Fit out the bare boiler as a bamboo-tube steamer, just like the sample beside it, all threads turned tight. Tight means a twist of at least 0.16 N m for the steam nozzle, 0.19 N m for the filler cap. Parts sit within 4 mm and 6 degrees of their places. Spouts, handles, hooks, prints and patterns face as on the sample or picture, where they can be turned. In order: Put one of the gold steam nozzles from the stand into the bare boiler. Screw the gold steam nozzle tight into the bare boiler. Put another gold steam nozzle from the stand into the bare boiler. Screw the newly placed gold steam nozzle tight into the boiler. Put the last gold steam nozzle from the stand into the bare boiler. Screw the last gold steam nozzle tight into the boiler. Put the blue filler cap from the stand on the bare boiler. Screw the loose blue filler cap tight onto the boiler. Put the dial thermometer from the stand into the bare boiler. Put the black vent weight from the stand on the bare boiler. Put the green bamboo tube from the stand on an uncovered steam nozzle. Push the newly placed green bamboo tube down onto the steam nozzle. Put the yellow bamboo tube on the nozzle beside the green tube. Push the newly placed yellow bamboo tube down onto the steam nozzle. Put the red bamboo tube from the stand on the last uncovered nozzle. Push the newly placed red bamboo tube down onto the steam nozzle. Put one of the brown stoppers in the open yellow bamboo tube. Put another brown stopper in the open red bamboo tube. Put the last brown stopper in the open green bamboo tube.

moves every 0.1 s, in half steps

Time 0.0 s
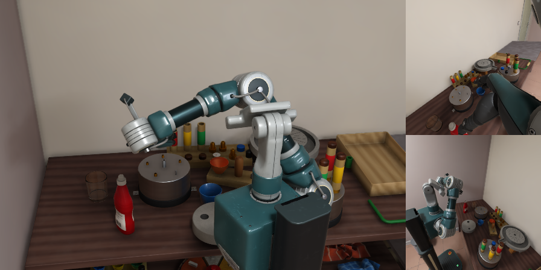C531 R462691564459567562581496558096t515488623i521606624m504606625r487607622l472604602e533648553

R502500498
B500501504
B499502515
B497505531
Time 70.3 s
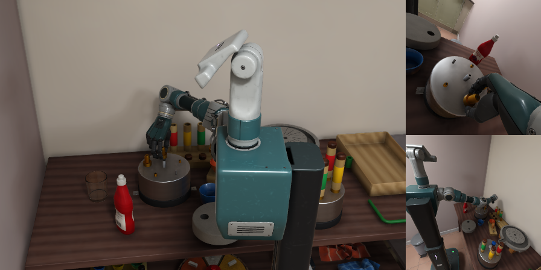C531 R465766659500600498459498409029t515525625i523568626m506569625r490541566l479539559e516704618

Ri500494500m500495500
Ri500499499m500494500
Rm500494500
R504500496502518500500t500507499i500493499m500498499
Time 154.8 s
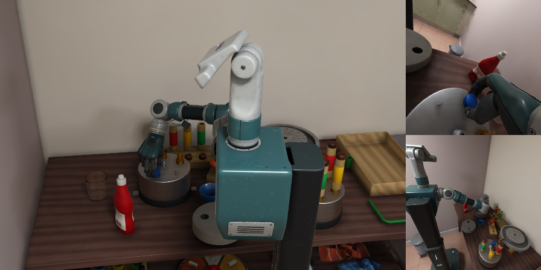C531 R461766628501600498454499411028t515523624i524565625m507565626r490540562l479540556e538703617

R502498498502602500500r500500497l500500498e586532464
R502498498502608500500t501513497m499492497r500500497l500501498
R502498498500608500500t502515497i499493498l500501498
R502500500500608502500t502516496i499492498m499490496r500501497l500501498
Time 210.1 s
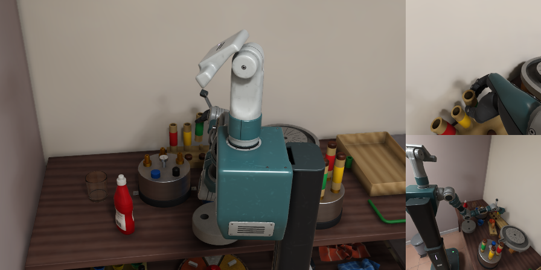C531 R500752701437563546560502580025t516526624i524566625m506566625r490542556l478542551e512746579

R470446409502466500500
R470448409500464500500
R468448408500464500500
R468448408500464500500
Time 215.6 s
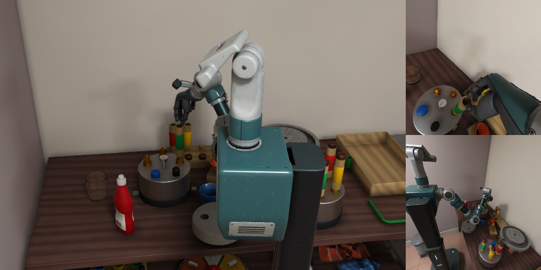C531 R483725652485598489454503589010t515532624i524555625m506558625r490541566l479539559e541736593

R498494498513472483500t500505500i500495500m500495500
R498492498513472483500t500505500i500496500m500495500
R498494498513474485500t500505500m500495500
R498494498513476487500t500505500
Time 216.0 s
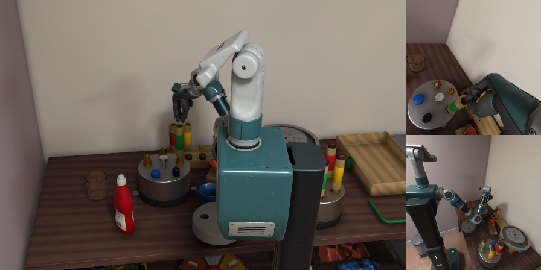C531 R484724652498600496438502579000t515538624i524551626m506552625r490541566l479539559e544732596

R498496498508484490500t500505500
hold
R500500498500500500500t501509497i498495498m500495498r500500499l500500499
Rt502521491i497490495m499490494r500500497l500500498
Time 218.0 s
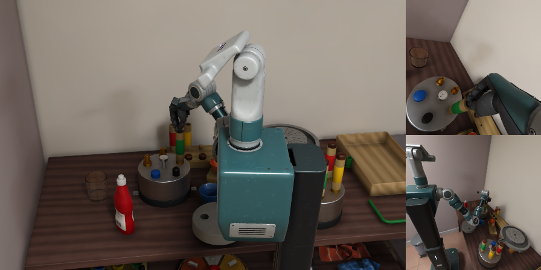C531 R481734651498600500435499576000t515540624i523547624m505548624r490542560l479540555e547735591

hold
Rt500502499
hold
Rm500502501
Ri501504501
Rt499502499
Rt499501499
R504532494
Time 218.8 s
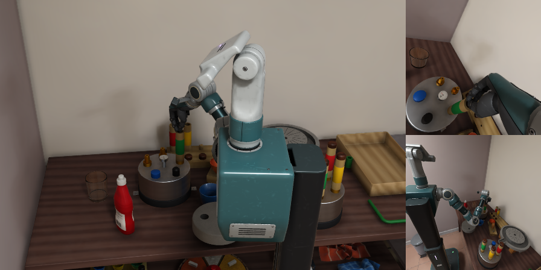C531 R481734651498600500434499576000t514540623i523547623m505547624r490542560l479540555e547736591

R502514496i502504502
R500492498494502496500
R500470500494508502500
R498452502494516508500m500502501r500500501
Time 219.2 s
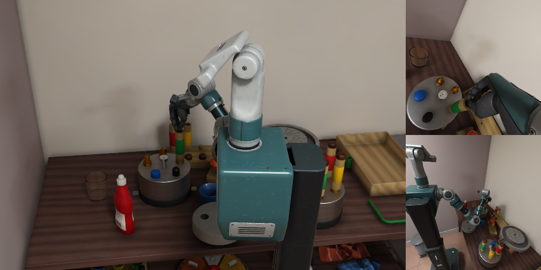C531 R481732652499600497436502577000t515541622i525551625m505549625r490542560l479540555e546734593

R502450506489526514500t499494501i500507501m500508501r500500502l500500501
R507462516487530517500t498482502i502517502m501517502l500500502
R515486527487532519500t499477502i500521501m500521501r500500502
R518502535489532522500i500518500m500519500r500500502l500500502
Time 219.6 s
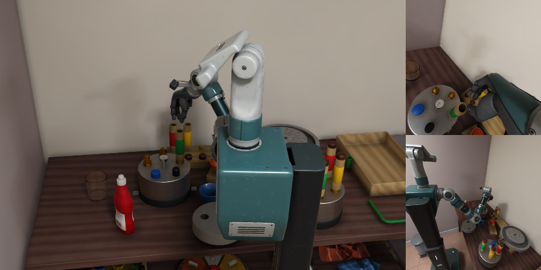C531 R482725655487599490452502588024t513526624i526566627m506564626r490542562l478540556e541733595

R524520541491534522500t501491500i498510499m500511499
R528530547493534522500r500500502l500500502
R530536549493534522500t501500500i499501499
R530538549495532524500
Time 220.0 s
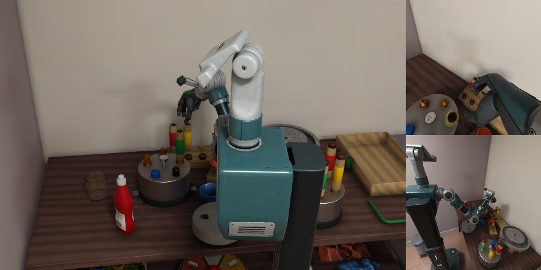C531 R486730664470595489473502596043t514517624i524575626m506575625r490541564l478540558e538737591

R530538547497534524500r500499501l501499501e491520478
R528540545499534524500
R530538547499534522500t501501500i499500500
R528538547499532522500r500499501
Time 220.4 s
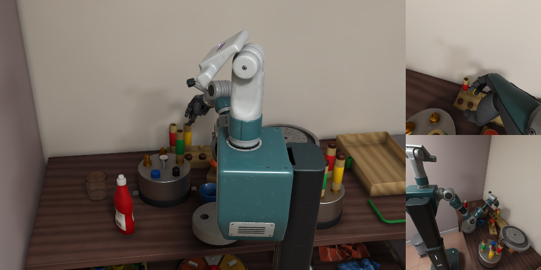C531 R491738674453588496496502600043t514518624i524575625m506575625r490541565l479539559e535742586

R528538547501534524500
R528540545503534524500
R528538545505534522500
R528538545507534522500
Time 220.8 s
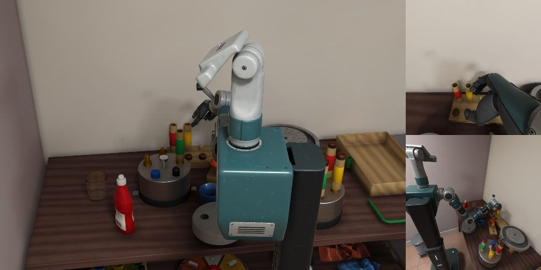C531 R496745685440579509518502598042t515519624i523575625m506575625r490540566l479539559e530745583

R528538543507534522500
R524542543509534522500
R512542543509532520500
R500544540509530520500
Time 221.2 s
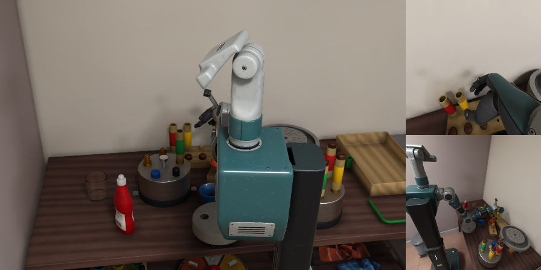C531 R500753695433568528540502592042t515519624i523575625m506575625r490540566l479539559e523747580

R487538529507524514500
R481530519506516508500
R486514509
hold
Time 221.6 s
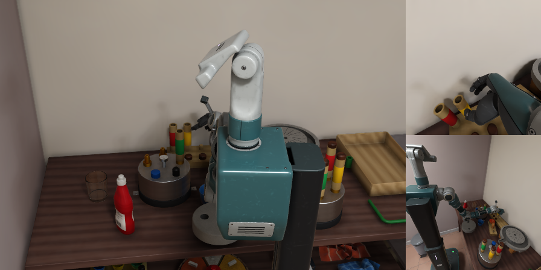C531 R497759700432562538550502586042t515519624i523575625m506575625r490540566l479539559e516747579

R500496498
hold
hold
hold
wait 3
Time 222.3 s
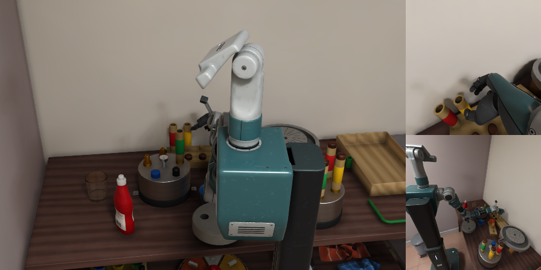C531 R497759700432562538550502586042t515519624i523575625m506575625r490540566l479539559e516747579

R488510505502500500500
R475522515
R465532520
R465532520
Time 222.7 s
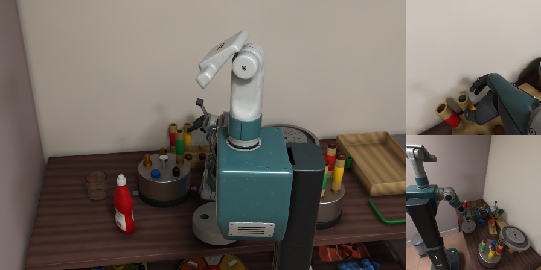C531 R492764704432562539550502586042t515519624i523575625m506575625r490540566l479539559e514746581

R469528515
R480518509t500503500i500497500m501497500
R490508504502502502500t500505500i500495500m501495500
hold
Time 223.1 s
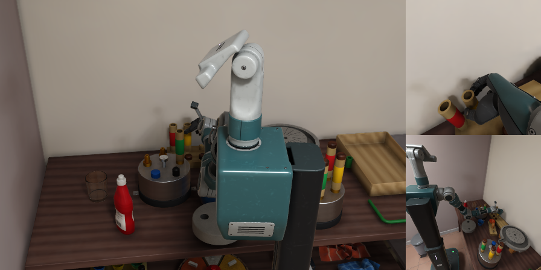C531 R488767706432561540551501586035t515522624i523572625m507572625r490540566l479539559e511744582

R500498498500502500500t500504500i500495500m500495500
Rt500504500i500495500m500495500
Rt500504500i500495500m500495500
Rt500499500i500495500m500495500
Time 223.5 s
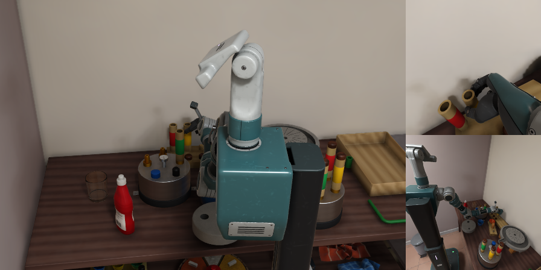C531 R488767706432562540551501586028t515524625i524567626m507567626r490540566l479539559e511744582

Rt500506499i500498499m500497499
Rt501517495i499494498m499494497r500500498l500500498
Rt503529491i499490497m499490495r500500497
Rt503529490i498488496m499488495l501500497
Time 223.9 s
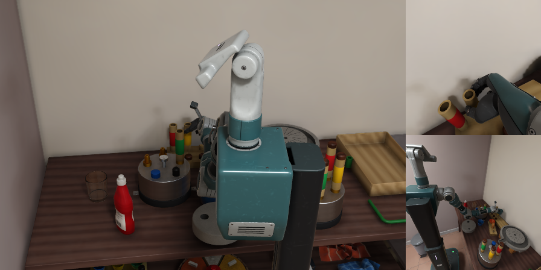C531 R488767706432562540551501586025t515527624i524566625m506567625r490540564l479539558e511744582

Ri498486496m500486495r500500497
Rr500500497l501501497
hold
Rr500500497l500500498
Rr500500497l500500498
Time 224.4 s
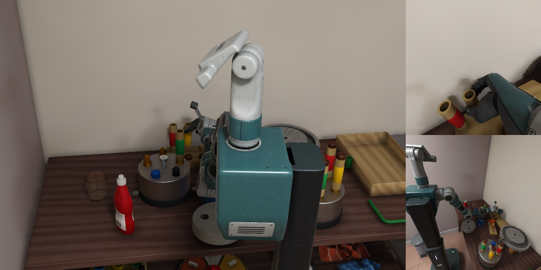C531 R488767706432562540551501586025t515527624i523566625m507567625r491540561l479540554e511744582

R502488496
R502468496
R498444492r499501498l500501498
R495428484500496500500
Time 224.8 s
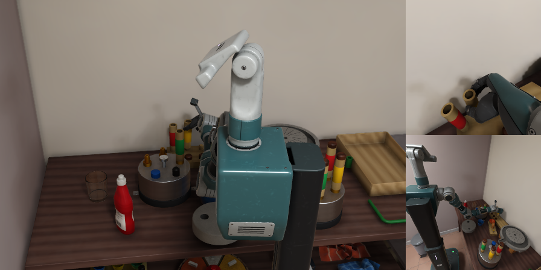C531 R488762706432562540551501586025t515527624i523566625m507567625r491540558l479540552e510744582

R484426463500488500500
R471430437502478500500m499486494r500502499l500501499
R462436416502472498500
R458438410502470498500
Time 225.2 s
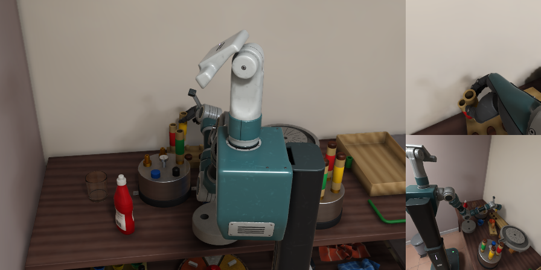C531 R483748695428562532541500591025t515527624i523566625m507567625r490542556l478541551e511747578

R458438410500470498500
R458440410500468498500
R458440410500468498500
R456438412500468498500
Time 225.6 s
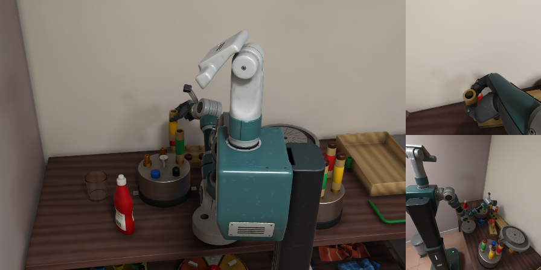C531 R474736676424563517521499598025t515527624i523566625m507567625r490542556l478542551e514749573

R458446414500470498500
R460460418500472498500
R469486434500478500500
R484514463500486500500
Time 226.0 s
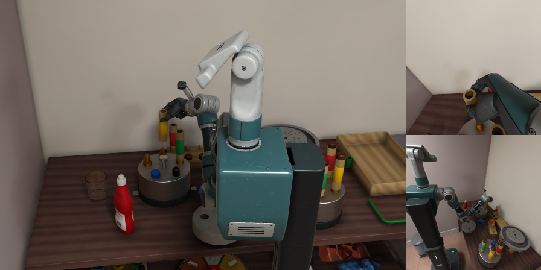C531 R466728660423564503503499600025t515527624i523566625m507567625r490542556l478542551e515750571

R495526486
R500518498
hold
hold
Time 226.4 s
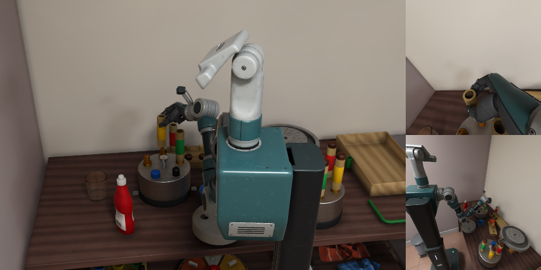C531 R465732659423564501501499600025t515527624i523566625m507567625r490542556l478542551e515751568

hold
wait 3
R502508498500500498500
R502518498500500496500
R502522498500500496500
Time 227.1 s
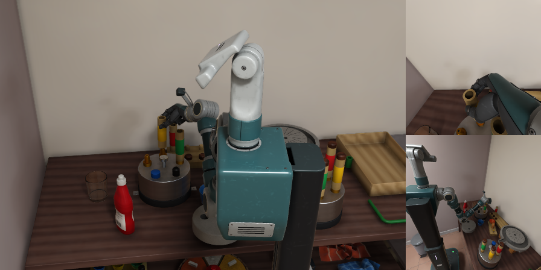C531 R465734659424565501501499600025t515527624i523566625m507567625r490542556l478542551e516752568

R500518496
R500516496
R500514498t501520494i499490497m499489496r500501500
R502508498t500507498i500497499m500496499
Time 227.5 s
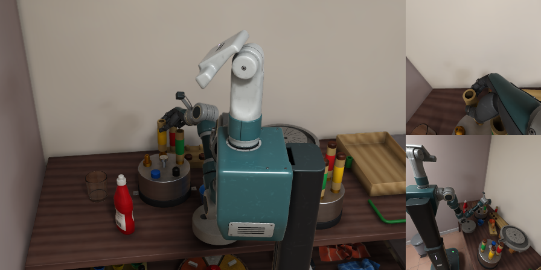C531 R465737659425566501501499600025t516527624i524566625m507567625r490542556l478542551e516752566

R502504498500502498500t500499500i500501500m500501500r500499500
Rt500499500r500499500
R500500498t499499500i499502500m500502500
R498484498498500490500t499498500i500502500m500502500
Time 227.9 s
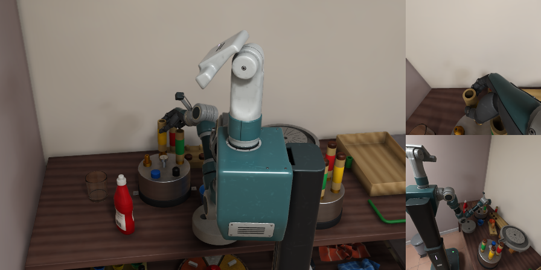C531 R465738659425567502502499600030t516524624i523568625m507569625r490542556l478542551e516752566

R498466496499500478500t499495500i500506500m500506500r500500501l500499501
R496450498501500468500t500495500r500498503
R496450498500498466500r500499506l500498505
R498456498500496466500t500499500l500499504
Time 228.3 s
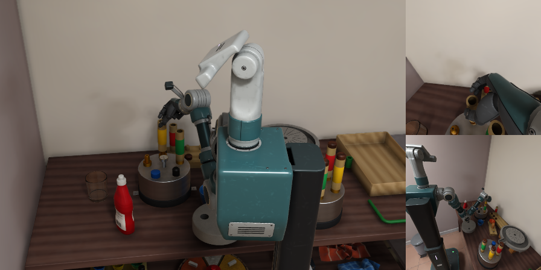C531 R465730659441581501501499600040t515520624i523573625m507574625r490540561l478540554e517748576

R500470498499492468500t500504500i500497500m499497500r500500507l501499507
R500482500499488470500t500505500i500495500m499495500
R500486500499486470500t500505500m500495500
R500488500499486470500t500504500i500495500m500495500
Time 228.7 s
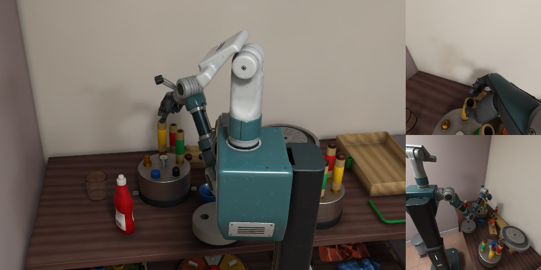C531 R466727659460592497493500600030t515524624i523569625m506569625r491540566l479539559e519742587

R500490500501486470500t500503500i500495500m500495500
R500490500503484470500t500503500i500495500m500495500
R500492500503484470500t500503500i500495500m500495500
R500490498503484470500t500504500i500495500m500495500
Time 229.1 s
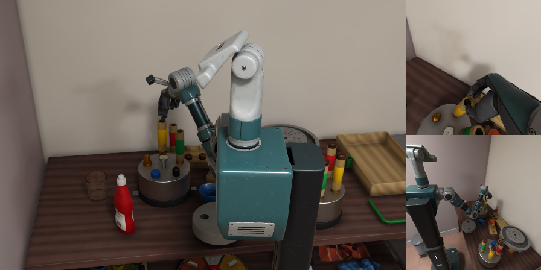C531 R467725660481598495482501598020t515528624i524563625m506563625r491540566l479539559e522736595

R500492498505484470500t500504500i500495500m500495500
R500490498505486472500t500504500i500495500m500495500
R500492498505488476500t500504500i500495500m500495500
R500494498505492484500t500504500i500494500m500495500
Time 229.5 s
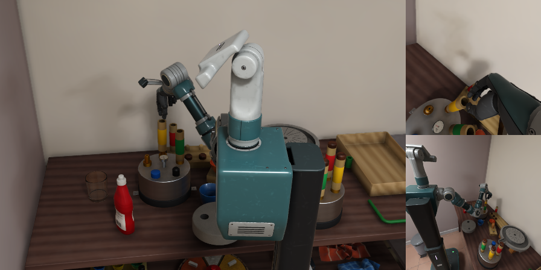C531 R467724660499600498473502596009t516533624i524557626m506557626r491540566l479539559e523731601

R502498498502496494500t499504500i500494500m500495500
R502498498t499504500i500495500m500495500
Rt500504500m500496500
Rt500505500
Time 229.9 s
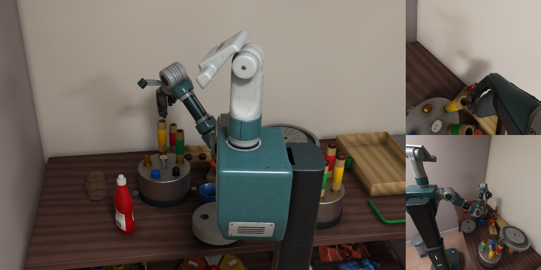C531 R467724660501600498472502596000t515537624i524551626m506551626r491540566l479539559e524730601

R498504496t500505500
R494512494500498500500t500505500
R492518492t500504499i499497499m500497499
R496520494t502516494i498492497m499492496r500500498l500500498
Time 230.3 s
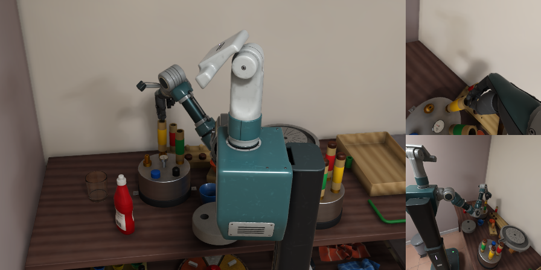C531 R466727659501600498471502596000t515541624i523550626m506550626r491540566l479539559e524731600

R498520496t502518492i497490496m499491495r500500497
R500520498t501510496i499495498m499495497l501500497
R502524496t500502499i500499499m500499499r500500497l501501497
R502534498r500500497e513510489
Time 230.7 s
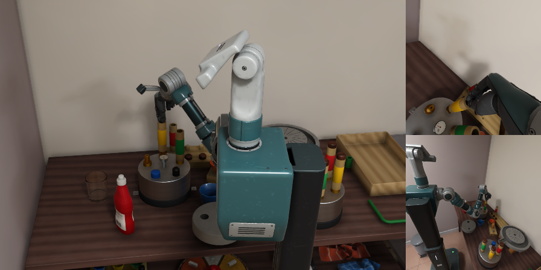C531 R466729659499600499471500596000t514541624i523548624m506548624r491540562l479540556e524732599

R502542498t500503499l500500498e515512487
R502550498i500501501m500501501r499501498l499501498
R500554498t501504499l500500499
R500554498i501502501
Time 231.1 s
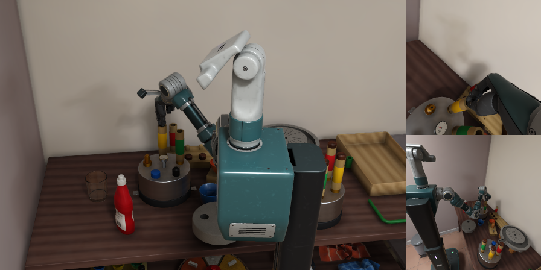C531 R465733659499600500471500596000t514540624i523546624m506548624r490541560l479540554e526734597

R500546496l500500501
Rt500504499i501503501
R502534494t500504498
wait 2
Ri501504501
Rt500504499
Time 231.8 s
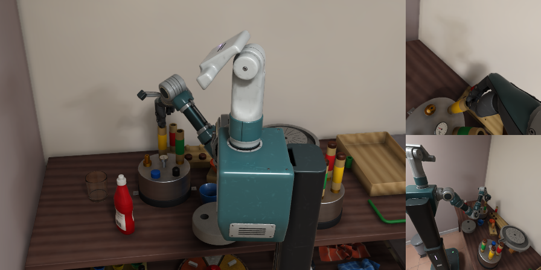C531 R465734660499600500471499596000t514539624i523546624m506548623r490541560l478540555e526735596

hold
hold
R502514494
R502492496496502498500
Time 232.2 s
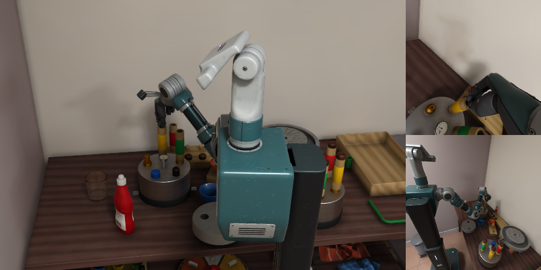C531 R465734660500600499471501596000t514540624i523548624m506549624r490541560l478540555e526734597

R502468502496506506500t500503499i501503501
R506446506495512516500t500502499m500501501
R513448513495518524500t500496500i501506501m500506501r500500502l501500501
R523470523495522528500t499484501i501517502m500517501l500500502
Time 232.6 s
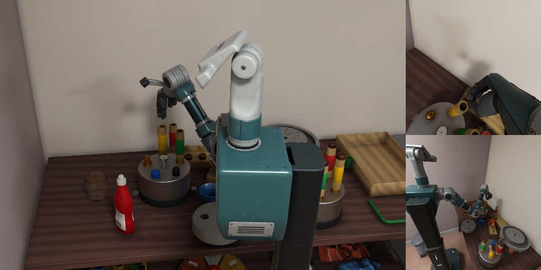C531 R466726662488599496480502598000t514539623i525553625m506553625r490541561l478540555e523733599

R530502537495524532500t499478501i502523501m500524501
R538528550496524534500t500481501i501518500m500520500r500500502l500500502
R541544556498524534500i499511499r500500502
R545550556499524532500i498504499r500500502l500500502
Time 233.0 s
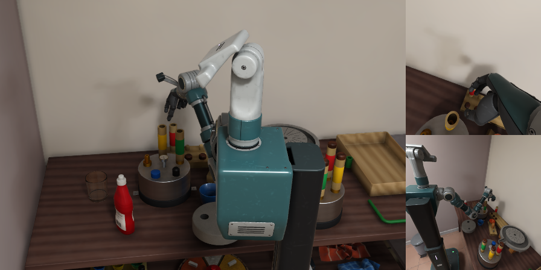C531 R472731672465594497496502600042t514518625i525575626m506575626r490541564l478540557e521737593

R545552556501524532500t501499500r500500502
R545556556503524532500
R543556558505524532500t501501500m501499500l501499501
R543554556506524534500r500499501
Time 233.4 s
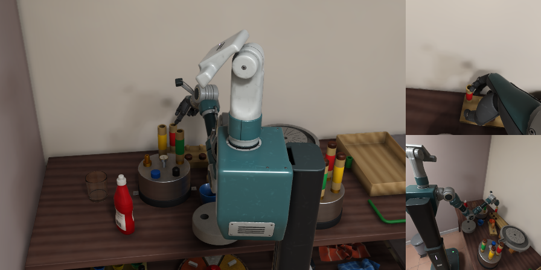C531 R480742685445583505512502599043t515518625i524575625m506575626r490541565l478540559e520742587

R543554556506524534500
R542556554506526532500
R530556553509526530500
R514558547511524529500
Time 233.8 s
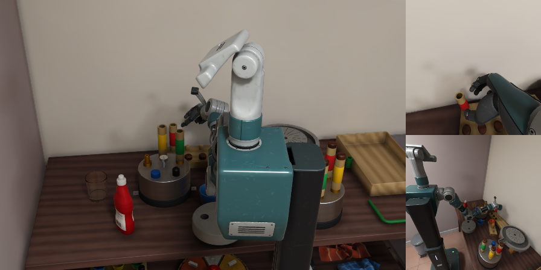C531 R486753697430568519528502596042t515518625i524575625m507575626r490540566l479539559e517744584

R494548534509516520500
R481534519505510512500
R482516509
R492506502502502502500
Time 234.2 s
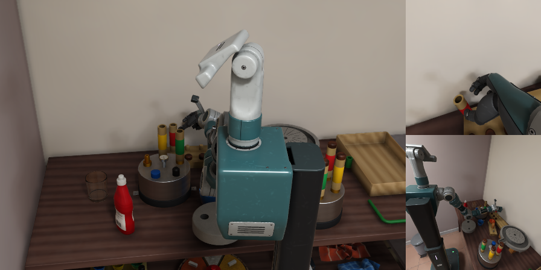C531 R483759701426562526534502594042t515518625i524575625m507575626r490540566l479539559e513744583

hold
R502498496
hold
hold
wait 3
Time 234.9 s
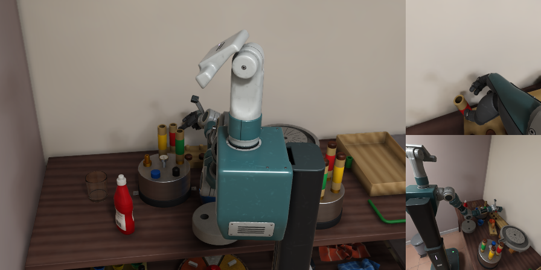C531 R483759701426562526534501594042t515518625i524575625m507575626r490540566l479539559e513744583

R488508503
R474520509498502500500
R461530514
R459530514500500500500
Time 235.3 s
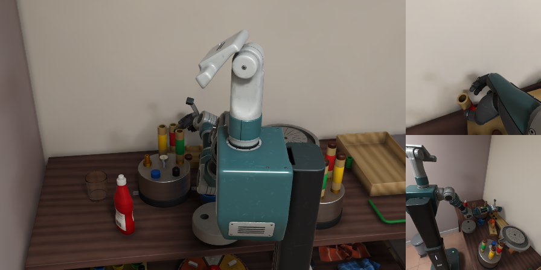C531 R477764703426562526535502594042t515518625i524575625m507575626r490540566l479539559e511743584

R467526510
R478518505t500503500i500497500m500496500
R490508502500502500500t500506500i500495500m500494500
Rm500494500
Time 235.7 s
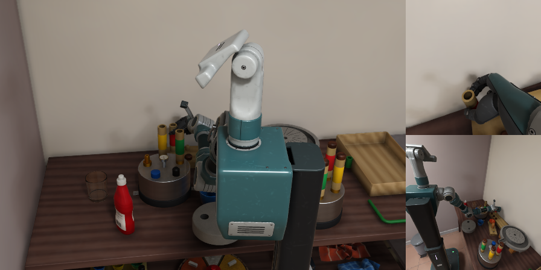C531 R473767705426562526535502594034t515522625i524572625m507570626r490540566l479539559e508741586

Rt500505500i500495500m500494500
Rt500505500i500495500m500494500
Rt500500499i500495500m500499499
Ri500495500
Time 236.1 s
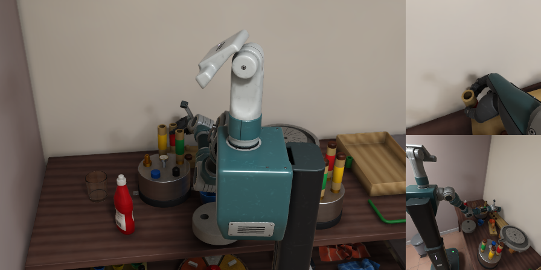C531 R473767705426562526535502594029t515523625i524567625m507567626r490540566l479539559e508741586

Rt500507499i499498500m499496499
Rt502519496i499494498m499490497r500501498l500500498
Rt503528492i498490497m499487496r500500497
Ri498489496m500487495r500500497l501500497
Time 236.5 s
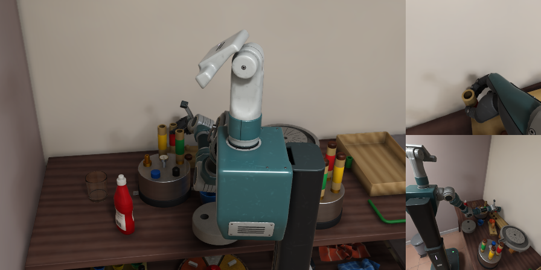C531 R473767705426562526535502594025t515526624i524566625m506566625r490540564l478539558e508741586

Rt502526492i498488496m500487495r500500497
Rm500486495r500500497l501501498
Rt502527491r500500497l501501498
hold
Rt502528490i499488496m499486494r500501497l500500498
R500486498i499487496l500500498
